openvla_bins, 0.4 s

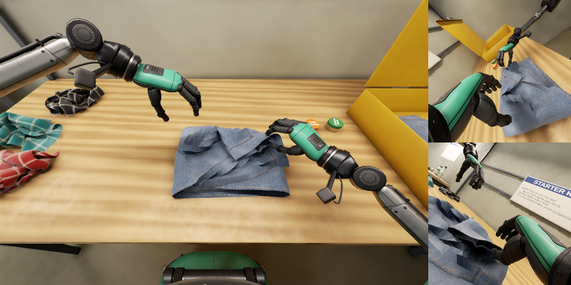R 181 -10 478, -45 -1 89, -41 -89 -21, 30, tips 15 25 124, 21 69 125, 4 70 125, -12 70 122, -28 73 110. L -90 -77 416, 21 61 76, -97 20 10, 69, tips 15 -5 125, 21 -89 125, 4 -89 126, -13 -90 122, -27 -91 109. Base. Head 0 42. Camera 1274, 0 -64 -77

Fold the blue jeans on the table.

128 128 128 129 127 128 61 128 125 129 128 129 128 128 126 128 128 128 128 128 128 128 128 128 128 128 128 128 185 128 128 128 128 128 128 128 128 128 128 128 128 128 128 128 128 128 128 128 128
